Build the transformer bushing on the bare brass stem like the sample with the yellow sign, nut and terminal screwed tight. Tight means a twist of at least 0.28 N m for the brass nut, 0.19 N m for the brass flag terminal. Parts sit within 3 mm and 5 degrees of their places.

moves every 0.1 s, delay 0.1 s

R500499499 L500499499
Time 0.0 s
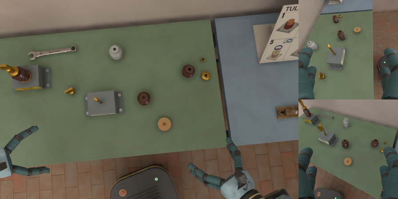C582 R544680236454560565584507553111t519434631i519566631m481566631r481434631e606713192 L413695240575559530524519405112t519566631i519434631m481434631r481566631e375705159

B503498501
B512492504
B523484507
R501502504 B534476511
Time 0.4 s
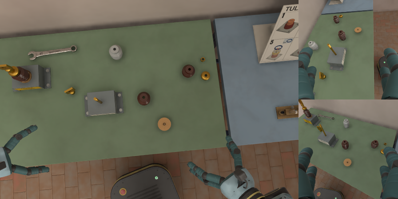C582 R543679240453560565584507554111t519434631i519566631m481566631r481434631e607712199 L413694243575559532525519405112t519566631i519434631m481434631r481566631e376705164

B543471513
B549467515
B551465516
B551466516
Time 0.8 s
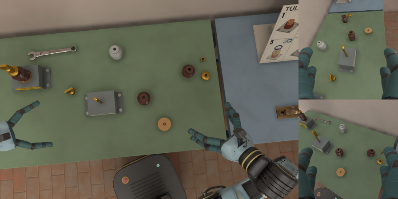C582 R544680268450561562581507558111t519434631i519566631m481566631r481434631e609713227 L414695265573559534529519406112t519566631i519434631m481434631r481566631e380705182

L500499496 B547469515
B541473513
B531478510
B521486506
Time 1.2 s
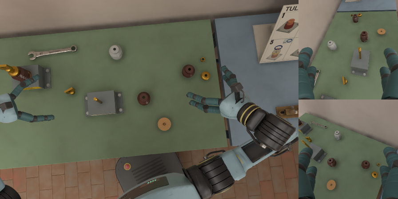C582 R543680289448561560579507561111t519434631i519566631m481566631r481434631e609713248 L413695281572559537532519407112t519566631i519434631m481434631r481566631e382705195

B509494503
hold
hold
hold
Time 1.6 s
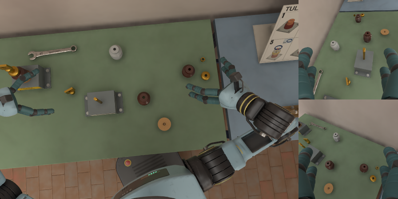C582 R543680292448560560579507562111t519434631i519566631m481566631r481434631e609713256 L413694283572559538533519408112t519566631i519434631m481434631r481566631e382705200

hold
hold
hold
hold
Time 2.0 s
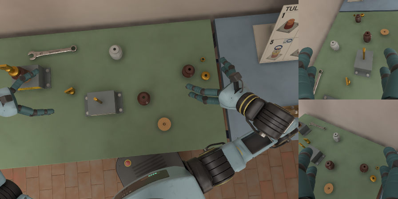C582 R543680293448561560579507561111t519434631i519566631m481566631r481434631e609713256 L413695284572559537533519407112t519566631i519434631m481434631r481566631e382705200

L500499497
hold
hold
hold
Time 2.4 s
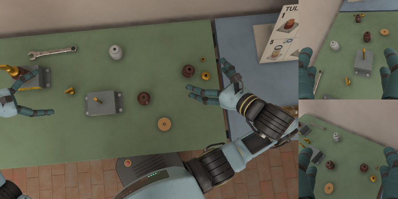C582 R543680293448560560579507561111t519434631i519566631m481566631r481434631e609713256 L413695284571559538533519408112t519566631i519434631m481434631r481566631e382705200

hold
L509505496t500495500i500505500m500505500r500495500
L519511494t500488500i500512500m500512500r500488500
L532520491t500488500i500512500m500512500r500488500
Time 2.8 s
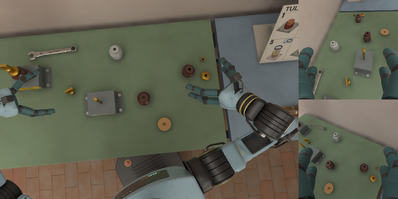C582 R543680293448561560579507561111t519434631i519566631m481566631r481434631e609713256 L414695284571559538533519408110t519563631i519437631m481437631r481563631e382705200

L543527488499502499500t500489500i500511500m500511500r500489500
L551532486498503498500t500490500i500511500m500511500r500489500
L556535485498504498500t500496501i500507501m500507501r500493501
L558537485497504498500t500483499i500526499m500526499r500474499
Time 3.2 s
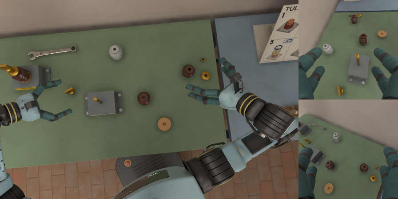C582 R543680293448561560579507561111t519434631i519566631m481566631r481434631e609713256 L428704280572559536532518407081t519548631i519451631m481451631r481549631e382711196

L559538485497505497500t500497500i500505500m500505500r500495500
L559538485497505497500t500482498i500526496m500526496r500474496
L559538485497506497500t500506499i500491499m500491499r500509499
L559538484496506497500t500507500
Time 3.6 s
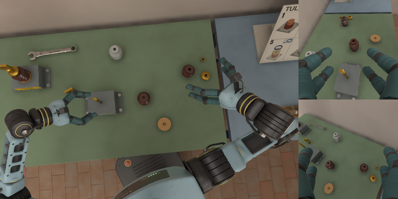C582 R543680293448561560579507561111t519434631i519566631m481566631r481434631e609713256 L450719276576558530527513405049t519535631i519470631m481470631r481530631e385720195

L559539484496506496500t500510500
L559539485496506496500
L559539485496506496500
L558539486496506497500
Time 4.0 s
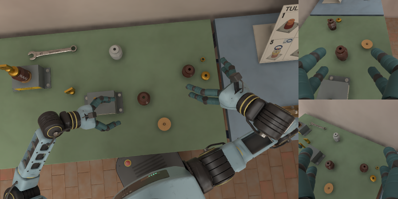C582 R543680293448561560579507561111t519434631i519566631m481566631r481434631e609713256 L470732271580556521521508402073t519545631i519456631m481456631r481544631e389728197

L558540486496506497500
L558540486497505498500
L558540486497505498500
L557541486498504498500
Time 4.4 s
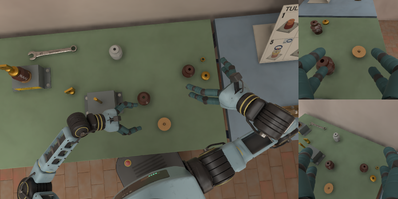C582 R543680293448561560579507561111t519434631i519566631m481566631r481434631e609713256 L489745267583555514515503401073t519545631i519455631m481455631r481545631e397736202

L556542487498504498500
L552542488
L548541489499502499500
L538535492
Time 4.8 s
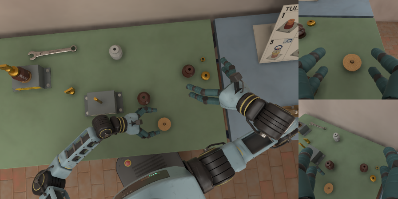C582 R543680293448561560579507561111t519434631i519566631m481566631r481434631e610712256 L507759263584553510511500401073t519545631i519455631m481455631r481545631e407743205

L527528494
L515518497
hold
hold
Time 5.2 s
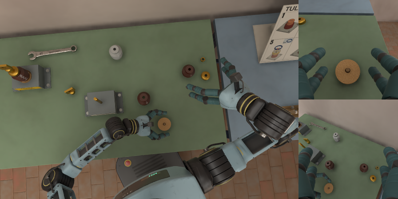C582 R543680293448560560579507561111t519434631i519566631m481566631r481434631e610712256 L514766262584553509510500401073t519545631i519455631m481455631r481545631e412746205

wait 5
L499499498
hold
hold
hold
L503505499
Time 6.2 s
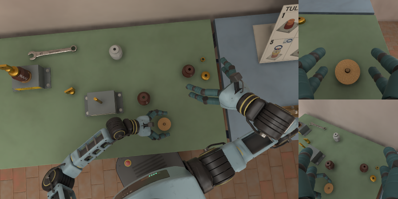C582 R543680293448560560579507561111t519434631i519566631m481566631r481434631e610712256 L514766262584553509511500401073t519545631i519455631m481455631r481545631e412746205

L506512500
L508520500
L508524500
L506521499
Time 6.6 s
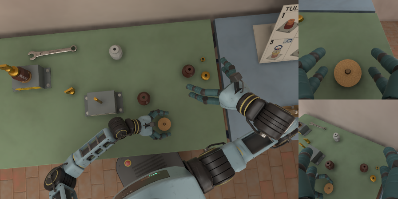C582 R543680293448560560579507561111t519434631i519566631m481566631r481434631e610712256 L517772262584553509510500401073t519545631i519455631m481455631r481545631e414747205

L504516499
L501510499
L500505499
hold
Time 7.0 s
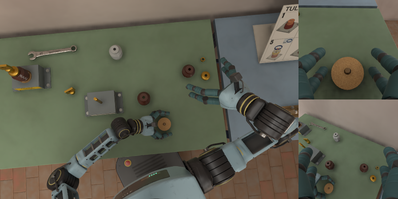C582 R543680293448560560579507561111t519434631i519566631m481566631r481434631e610712256 L518776262584553509510500401073t519545631i519455631m481455631r481545631e416749204

hold
hold
L500500499t500488500i500512500m500512500r500488500
L500500500t500491500i500514500m500514500r500486500
L500501500t500497500i500504500m500504500r500496500
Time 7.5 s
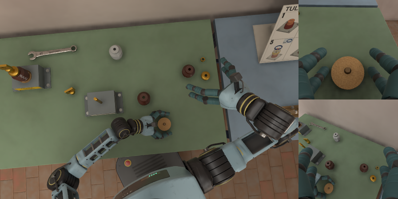C582 R543680293448560560579507561111t519434631i519566631m481566631r481434631e610712256 L518776262584553509511500401062t519539631i519460631m481460631r481540631e416749204

Lt500498500i500502500m500502500r500498500
Lt500485498i500521496m500522496r500478496
Lt500472493i500539487m500541487r500459487
Lt500471490i500542482m500546481r500454481
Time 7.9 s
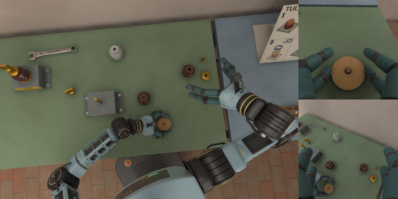C582 R543680293448560560579507561111t519434631i519566631m481566631r481434631e610712256 L518777263584553509511500401023t519522629i519482628m481465631r481535631e416749205

Lt500511502i500485503m500502500r500498500
L500498498m500502500r500498500
L500497499m500503500
L500495499r500496499
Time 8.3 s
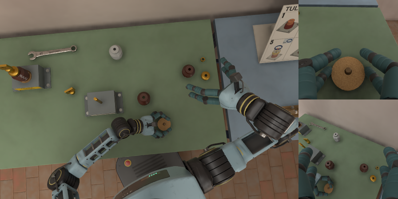C582 R543680293448560560579507561111t519434631i519566631m481566631r481434631e610712256 L518777262584553509511500401037t519529630i519476630m481464631r481536631e416749205

L499493499m500505500r500495500
L499491499m500506499r500494499
L499488499m500507499
L499483499i500499500r500493499
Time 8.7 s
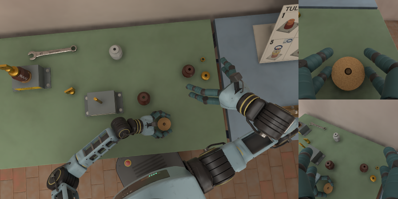C582 R543680293448560560579507561111t519434631i519566631m481566631r481434631e610712256 L518774263584553509511500401049t519533631i519468631m481464631r481536631e415748205

L498476499499499500500m500507499
L493466501500497500500m500508499r500492499
L486456503500495500500r500491499
L477449506500491500500m500509499
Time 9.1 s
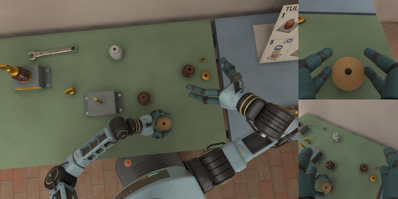C582 R543680293448560560579507562111t519434631i519566631m481566631r481434631e609712256 L516764263584553512514500401049t519533631i519467631m481464631r481536631e412745207

L469447508500488499500r500490499
L460449511500485499500m500510499
L455453513500484499500r500489499
L450458514500483500500m500511499
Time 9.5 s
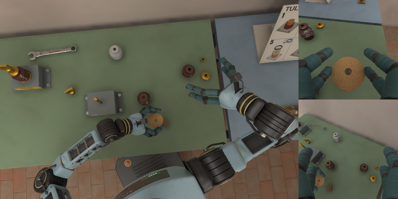C582 R543680293448560560578507562111t519434631i519566631m481566631r481434631e609713256 L504747267581553524529500404049t519533631i519467631m481464631r481536631e404740205

L448462515500482500500r500488499
L445466516500481500500m500512499
L444470517500481500500r500488499
L442473518500481500500m500513499r500487499
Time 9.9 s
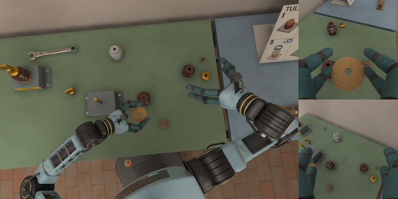C582 R543680293447560560578507562111t519434631i519566631m481566631r481434631e609713256 L488736272575553539546499411049t519533631i519467631m481464631r481535631e397735201

L441477518501482500500
L439482519501484500500m500514498r500486499
L438488519501486500500r500486498e485490478
L440494518500489500500
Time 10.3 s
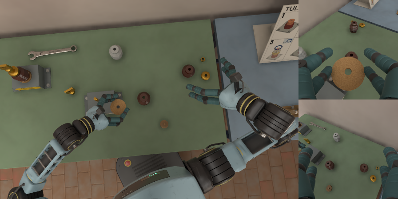C582 R543680293448560560578507562111t519434631i519566631m481566631r481434631e609713256 L466729280565553554564500423049t519533631i519467631m481465632r481535632e388728193

L445500517500491500500m500515498r500485498
L455505514m500515497
L466507510m500516497r500484497
L480506505
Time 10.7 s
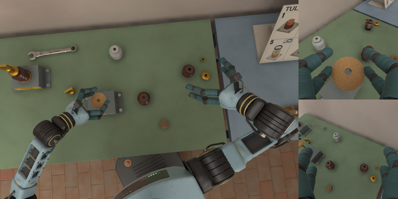C582 R543680293448560560579507562111t519434631i519566631m481566631r481434631e610713256 L449730285561553559570499428049t519533631i519467631m481465631r481535632e386727188

Lm500516497
Lm500517497r500483497
hold
Lr500483496
Lm500518496r500482496
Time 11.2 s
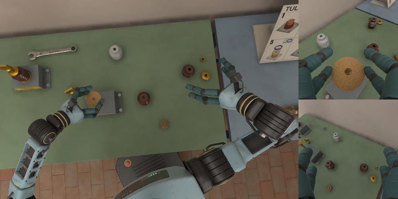C582 R543680293448560560579507561111t519434631i519566631m481566631r481434631e610713256 L447731286561553559570500429049t519533631i519467631m481465631r481535631e385727187

L500500500
L501502501
L502504502m500519496r500481496
L501505501
L501507500
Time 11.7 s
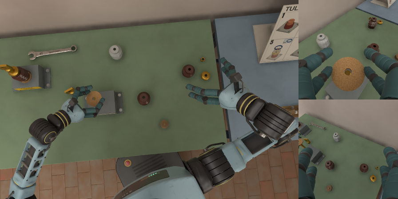C582 R543680293448560560579507561111t519434631i519566631m481566631r481434631e610713256 L447732287561553559570500428049t519533631i519467631m481465631r481535631e386728187

L500508499m500520496
L500511498r500480495
L500514498
L500519499m500521496r500479495
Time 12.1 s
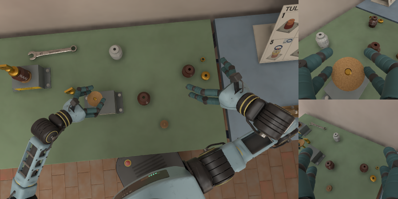C582 R543680293448560560579507561111t519434631i519566631m481566631r481434631e610713256 L447735287561553559570500429049t519533631i519467631m481465631r481535631e386729186

L500525499
L499531499
L499537499m500522495
L499539498r500478495
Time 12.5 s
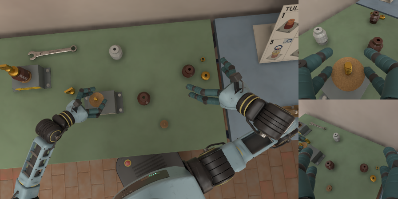C582 R543680293448560560579507561111t519434631i519566631m481566631r481434631e610713256 L447745287561553559570500428049t519533631i519467631m481465631r481535631e388732184

L500540498m500523495
L500537498
L500532499r500477495
L500525499m500524495
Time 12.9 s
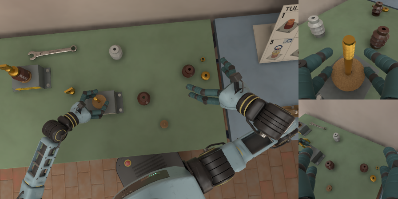C582 R543680293448560560579507561111t519434631i519566631m481566631r481434631e610713256 L447756287561553559570500428049t519533631i519467631m481465631r481535631e389735182

L500518499
L500511499r500476495
Lm500525495
L500502499
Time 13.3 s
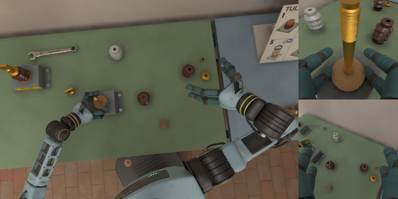C582 R543680293448560560579507561111t519434631i519566631m481566631r481434631e610713256 L447762287561553559570500428049t519533631i519467631m481465631r481535631e391737181

Lr500475495
hold
Lm500526494
Lt500507500i500493500m500520496r500481497
L500501499t500514500i500486500m500511499r500490499
Li500487500m500509500r500492500
Lm500506500r500494500
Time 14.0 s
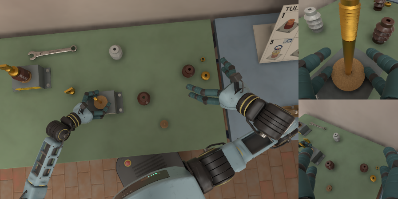C582 R543680293448560560579507561111t519434631i519566631m481566631r481434631e610713256 L447762287561553559570500429067t519543631i519459631m481465631r481535631e391737181

L500500499m500504500r500496500
Lm500502500r500498500
L499499498m500499500r500500501
L496491495m500498500r500501500
L492480490m500496500r500503500
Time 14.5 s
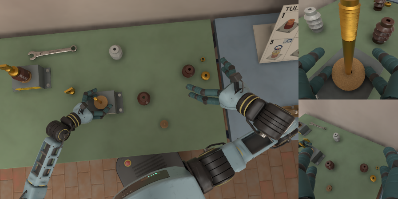C582 R543680293448561560579507561111t519434631i519566631m481566631r481434631e610713256 L447762286561553559570500429077t519547631i519453631m481463632r481537632e390736181

L487464485m500495500r500505500
L485452480499501501500m500492500r500507500
L488442478499502502500m500492499r500507499
L495436478498503502500
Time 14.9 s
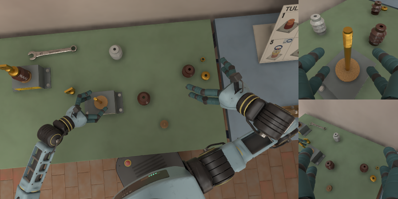C582 R543680293448560560579507562111t519434631i519566631m481566631r481434631e610713256 L443748281560554559570500428077t519547631i519453631m481456631r481544632e385730177

L510435482498503502500r500503499
L526439488498503502500m500499500r500502500
L544452497498504503500
L558468505498504503500
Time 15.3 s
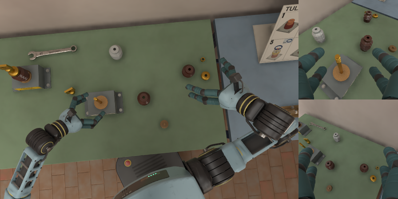C582 R543680293448560560579507561111t519434631i519566631m481566631r481434631e610713256 L449728277561557555567500426077t519547631i519453631m481453631r481547631e383724183

L565487511497504503500
L568502515498504503500
L565518516498503503500
L561530516498503502500
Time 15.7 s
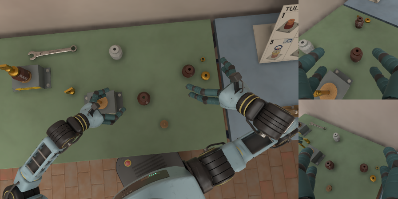C582 R543680293448561560579507561111t519434631i519566631m481566631r481434631e610712256 L471727282561561551564500423077t519547631i519453631m481453631r481547631e390725202

L553543515498503502500
L544552513499503502500
L533558511
L524559508500501501500
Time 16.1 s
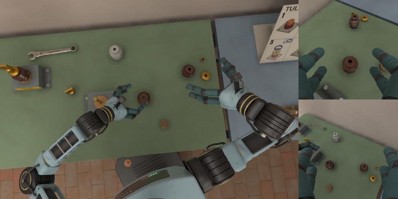C582 R543680293448561560579507561111t519434631i519566631m481566631r481434631e610712256 L485740286561564548562500421077t519547631i519453631m481453631r481547631e398730210

L515552505
L509541503
L503526501500500500500
hold
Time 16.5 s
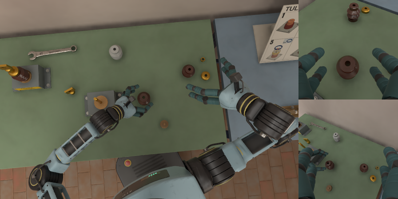C582 R543680293448560560579507561111t519434631i519566631m481566631r481434631e610712256 L491757289561564547561500421077t519547631i519453631m481453631r481547631e404737210

hold
hold
hold
hold
L502506501t500497500i500504500m500505500r500496500
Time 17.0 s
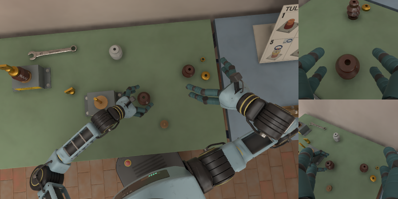C582 R543680293448560560579507561111t519434631i519566631m481566631r481434631e610713256 L491758289561564547561500421077t519547631i519453631m481453631r481547631e404737210

L505513503t500488500i500518500m500518500r500483500
L507521505t500495500i500506500m500506500r500494500
L507525505t500501500i500498500m500498500r500501500
L505523504
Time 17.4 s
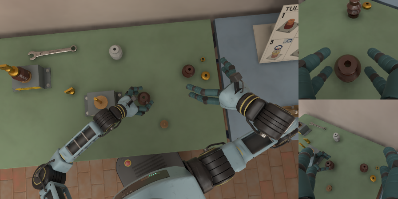C582 R543680293448560560579507561111t519434631i519566631m481566631r481434631e610713256 L493763290561564547561500421061t519540631i519463631m481463631r481538631e406738210

L503518502m500495500
L501511500
L500505499
hold
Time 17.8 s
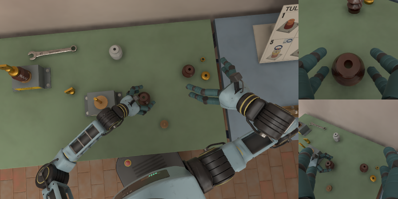C582 R543680293448560560579507561111t519434631i519566631m481566631r481434631e610712256 L494769291561564547561500421070t519543631i519457631m481457631r481543631e408740210

hold
hold
Lt500488500i500511500m500512500r500489500
L500500499i500512500
Lt500488500i500512500m500512500r500489500
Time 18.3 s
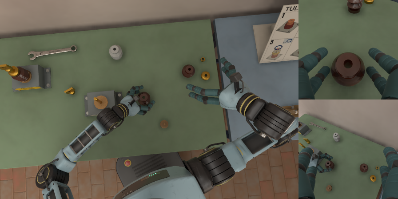C582 R543680293448560560579507561111t519434631i519566631m481566631r481434631e610712256 L494769291561564547561500421054t519535631i519464631m481464631r481536632e408740210

L500499499t500489500i500512500m500512500r500488500
L500498499500501500500t500497500i500506499m500506499r500494499
Lt500498499i500505498m500508498r500493498
hold
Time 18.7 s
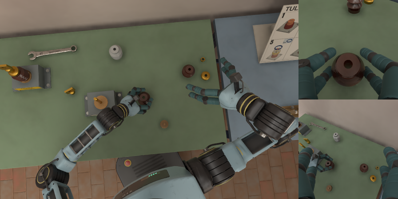C582 R543680293448560560579507561111t519434631i519566631m481566631r481434631e610712256 L494769291561564547561500421038t519527631i519473631m481469632r481531632e408740210

Lt500500499i500501499
hold
Lr500495499
L499499498t500499500i500502500m500508499r500493499
L499497498t500498500i500503500m500509499r500492499
L499495498t500497499i500505499m500510498r500490498
L499492499t500497500i500505499m500511498r500489498
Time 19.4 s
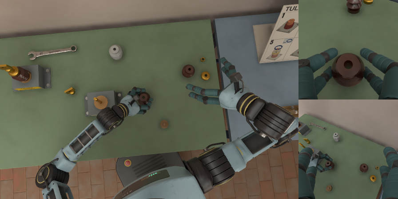C582 R543680293448560560579507561111t519434631i519566631m481566631r481434631e610713256 L494769291561564546560500420033t519526630i519477630m481471631r481529631e408740210

L499485499t500497499i500505499m500512497r500488497e501498502
L498476499t500497500i500505499m500514497r500487497
L494463498500499500500t500497499i500505498m500515496r500486496
L488451497500498500500t500497499i500505498m500516496r500484496
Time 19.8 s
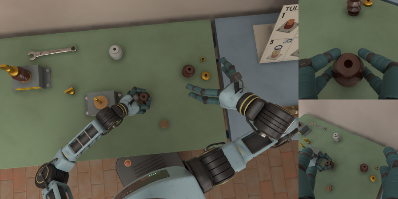C582 R543680293448560560579507561111t519434631i519566631m481566631r481434631e609713256 L494764291561564546561500420024t519522629i519481629m481471631r481529631e407738211

L481443496500497500500t500497499i500506498m500517495r500483495
L474439496500497500500t500497499i500506498m500518495r500481495
L468439495500497500500t500497499i500507497m500519494r500480494
L462440494500496500500t500497499i500508497m500521494r500479494
